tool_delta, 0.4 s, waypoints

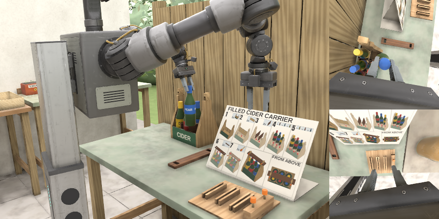R 311 252 1025, 1 100 -1, 79 -1 -62, 42. L 118 277 1585, 25 91 -34, -81 0 -59, 28. Camera 592, -1 23 97, 100 5 0

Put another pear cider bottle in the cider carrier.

R499500500500500500500 L508465509501501500472
